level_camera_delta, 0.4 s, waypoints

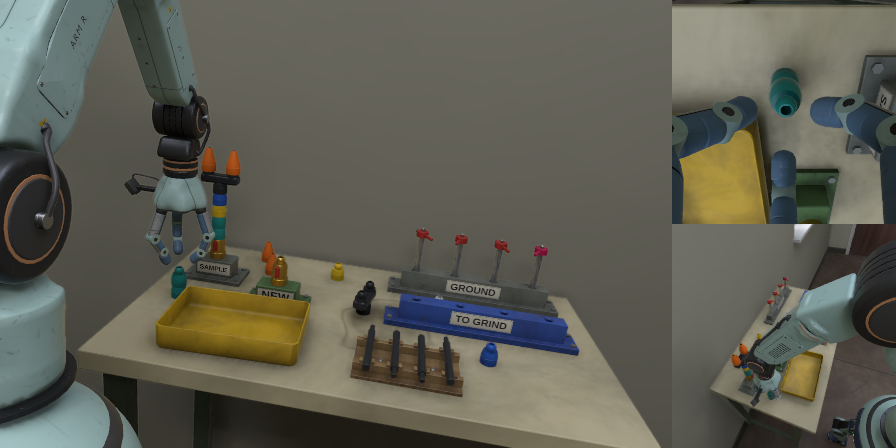R -249 380 906, 0 100 1, 62 -1 79, 40, tips 0 -28 147, 24 14 146, -24 14 146. Base. Camera 469, 3 31 95, 99 -10 0

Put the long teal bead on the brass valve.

R499542501500499500501t500500500i500500500m500500500
